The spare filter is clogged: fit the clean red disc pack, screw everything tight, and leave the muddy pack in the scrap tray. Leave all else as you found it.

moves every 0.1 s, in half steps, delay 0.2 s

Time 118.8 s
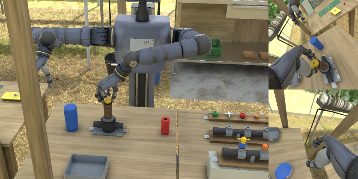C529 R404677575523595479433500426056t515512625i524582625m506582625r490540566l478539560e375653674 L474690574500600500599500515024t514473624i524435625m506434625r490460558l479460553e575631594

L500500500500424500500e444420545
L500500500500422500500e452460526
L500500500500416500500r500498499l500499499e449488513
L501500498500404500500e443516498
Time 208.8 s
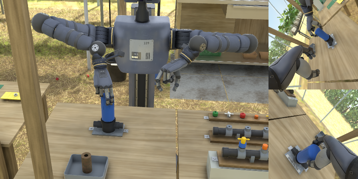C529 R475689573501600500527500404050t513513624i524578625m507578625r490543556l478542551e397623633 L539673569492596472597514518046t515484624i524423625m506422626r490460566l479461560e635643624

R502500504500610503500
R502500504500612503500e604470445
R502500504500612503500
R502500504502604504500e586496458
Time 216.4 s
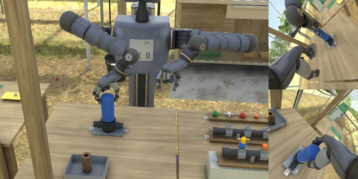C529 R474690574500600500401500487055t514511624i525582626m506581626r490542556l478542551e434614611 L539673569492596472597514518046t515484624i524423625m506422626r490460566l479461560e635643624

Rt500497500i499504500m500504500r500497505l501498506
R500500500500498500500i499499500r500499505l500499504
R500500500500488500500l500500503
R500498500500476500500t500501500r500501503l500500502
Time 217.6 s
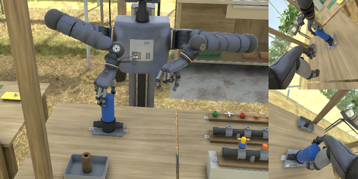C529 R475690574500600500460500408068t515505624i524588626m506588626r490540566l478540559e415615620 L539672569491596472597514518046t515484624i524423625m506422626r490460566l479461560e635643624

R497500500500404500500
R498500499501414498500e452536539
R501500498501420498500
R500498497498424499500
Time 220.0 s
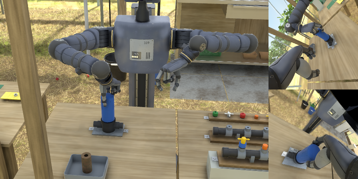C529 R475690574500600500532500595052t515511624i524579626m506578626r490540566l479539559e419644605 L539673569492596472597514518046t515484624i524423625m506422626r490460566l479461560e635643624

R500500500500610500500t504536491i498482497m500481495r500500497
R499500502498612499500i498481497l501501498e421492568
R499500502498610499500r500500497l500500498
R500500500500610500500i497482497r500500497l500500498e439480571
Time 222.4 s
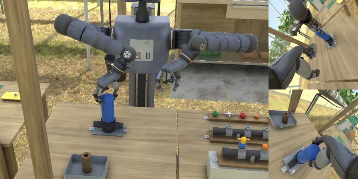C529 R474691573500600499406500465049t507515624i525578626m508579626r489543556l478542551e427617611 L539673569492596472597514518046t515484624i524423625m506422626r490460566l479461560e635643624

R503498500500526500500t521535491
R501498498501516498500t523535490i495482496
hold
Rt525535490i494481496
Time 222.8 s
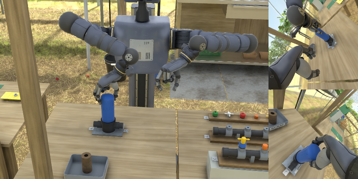C529 R474691574499600500401499484047t504516623i527578626m507578626r489543556l478542551e433615611 L539672569492596472597514518046t515484624i524423625m506422626r490460566l479461560e635643624

R502498497500506500500
R500500500500500500500
hold
hold
R501500498
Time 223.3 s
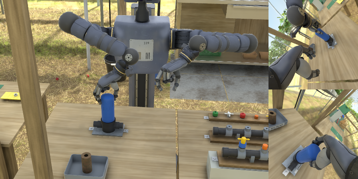C529 R474691574499600500401499483047t505516623i526578626m507578625r489543556l478542551e433615611 L539672569492596472597514518046t515484624i524423625m506422626r490460566l479461560e635643624

R500500500500500500500
Rt525536489i494480495m498481494
hold
hold
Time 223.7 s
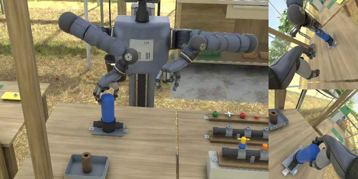C529 R474691574499600500402499480047t507515624i526578626m507578625r489543556l478542551e432615611 L539673569492596472597514518046t515484624i524423625m506422626r490460566l479461560e635643624

Rt522536489m500484495
hold
hold
R503500490t516531492i498482497m500488496
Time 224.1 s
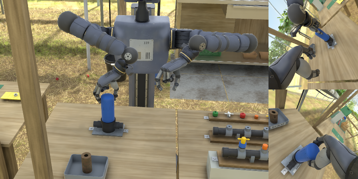C529 R474691575500600500402500480047t511515624i523579625m505575625r489543556l478542551e432615611 L539672570492596472597514518046t515484624i524423625m506422626r490460566l479461560e635643624

R504498488500500500500t508513499i499493499m500495499
R504498488500492500500t500499500i500501500m500501500
R504496488498488499500t500498500i500502500m500501500
R505496491498488499500t501497500i500503500m500503500
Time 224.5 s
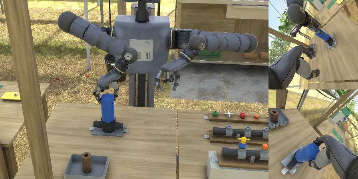C529 R474691575500600501402500479047t510515624i522579625m505576625r489543556l478542551e432615611 L539672570492596472597514518046t515484624i524423625m506422626r490460566l479461560e635643624

R504492495500490500500t502497500i500503500m500503500
R501476498t504490500i501510500m501509500r500499502l501498502
R500460500499496502500t504485500i501515500m502517499r500498506l500499503
R502448501496492502500t503489500i501511500m502516499r500499505l501498506
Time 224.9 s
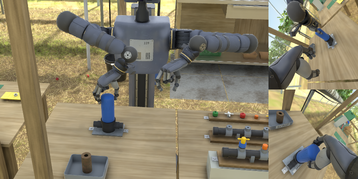C529 R474689574500600500405500470057t510511624i522583625m504581626r489543556l478542551e431614612 L539673569492596472597514518046t515484624i524423625m506422626r490460566l479461560e635643624

R499440502495486503500t502495500i501503500m501508500l500499503
R488440503492476507500m500500501r500500502e480468535
R472446503489470507500m500498500r500500502l500500502e464472543
R449462503488466509500e437486547
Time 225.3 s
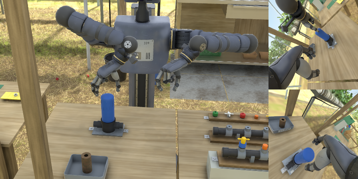C529 R474677573498600497407497462082t514499624i524595626m506597625r490541562l478540556e429610616 L539673569492596472597514518046t515484624i524423625m506422626r490460566l479461560e635643624

R428476502488466509500m500499500r500500502e417502554
R418486501488466506500r500500502l501500502e408514562
R416488503488466506500
R418488504488468509500
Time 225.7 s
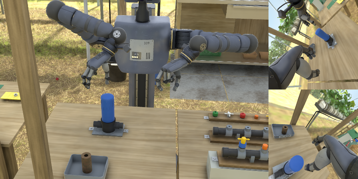C529 R462670574494599487420487441081t515499624i524594626m506595625r490541564l478540558e416607626 L539673569491596472597514518046t515484624i524423625m506422626r490460566l479461560e635643624

R421490504488468509500r500499501l500499501
R426490503488470509500
R435492502489474507500
R452494503492480504500
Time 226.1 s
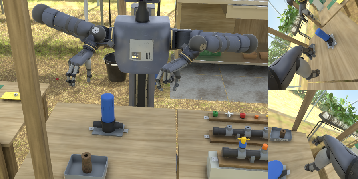C529 R446668574493597478436479426081t515499624i524594626m506594626r490541565l479539559e395615642 L539673569491596472597514518046t515484624i524423625m506422626r490460566l479461560e635643624

R469496501495488503500
R486498499498494503500
hold
R500500500
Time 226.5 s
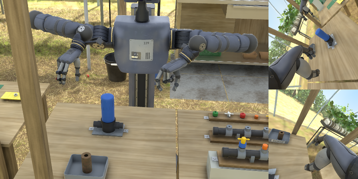C529 R434666574494595471449472419081t515499624i524594626m506594626r490540566l478539560e384626654 L539672569492596472597514518046t515484624i524423625m506422626r490460566l479461560e635643624

hold
hold
hold
hold
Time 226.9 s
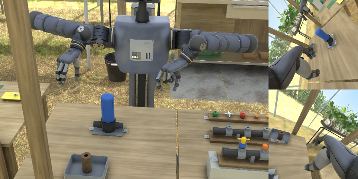C529 R434666574493595471449471419081t515499624i524594626m506594626r490540566l478539560e383627655 L539673569492596472597514518046t515484624i524423625m506422626r490460566l479461560e635643624

hold
hold
hold
hold
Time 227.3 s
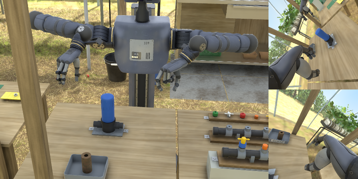C529 R434666574493595471449471419081t515499624i524594626m506594626r490540566l478539560e383627655 L539673569492596472597514518046t515484624i524423625m506422626r490460566l479461560e635643624

hold
hold
hold
hold
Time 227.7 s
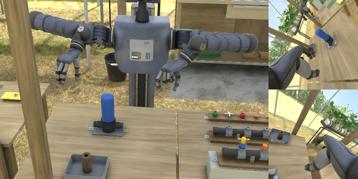C529 R434666574493595471449471419081t515499624i524594626m506594626r490540566l478539560e383627655 L539673569492596472597514518046t515484624i524423625m506422626r490460566l479461560e635643624

done
